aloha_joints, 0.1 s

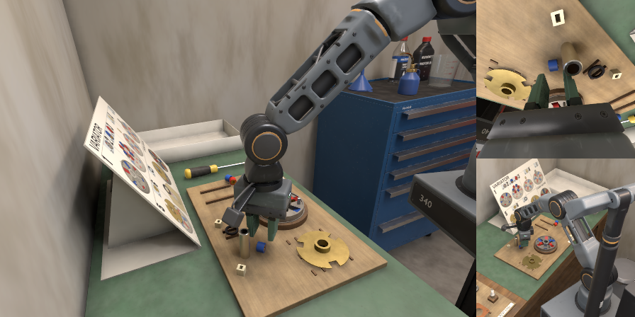R joints 0 42 93 0 45 -62, 560 3 56, 0 -1 -100, 89 -45 1, 27. Torso joints 531. Camera 632 417 403, -7 -90 -42, -99 10 -5
[-0.008, 0.727, 1.624, -0.008, 0.787, -1.086, 0.29, 0.531]

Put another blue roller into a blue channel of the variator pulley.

[-0.006, 0.739, 1.621, -0.008, 0.778, -1.088, 0.29, 0.531]
